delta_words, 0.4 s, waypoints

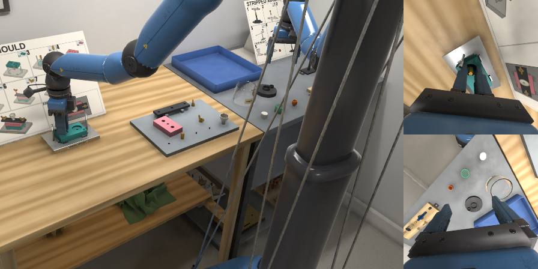R 368 646 1505, 0 100 0, -99 0 -16, 94. L -371 792 1142, 0 100 0, -1 0 100, 21. Base. Camera 844, 5 56 83, 100 -10 0

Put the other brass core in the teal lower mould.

R right 0 L right 2 up 11 tipaway 0 B500500500
